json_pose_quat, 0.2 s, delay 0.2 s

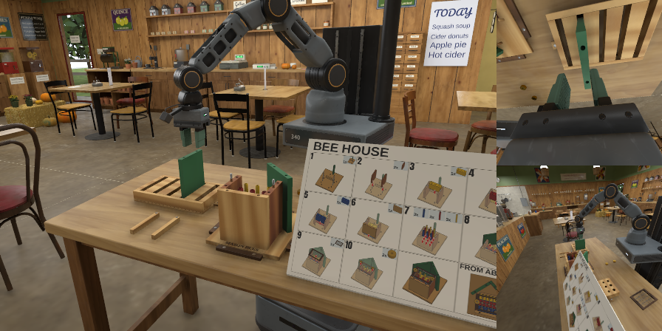R 522 -204 194, 0 0 -100, 26 -97 0, 36. Base. Camera 1210 562 468, -74 -59 -33, -62 78 -3
{"arm": {"position": [0.522, -0.204, 0.194], "rotation": [0.002, -0.991, -0.132, -0.001], "gripper": 0.036}, "base": [0.000, 0.000, 0.000]}

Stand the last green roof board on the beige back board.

{"arm": {"position": [0.523, -0.216, 0.186], "rotation": [0.001, -0.993, -0.116, -0.001]}}
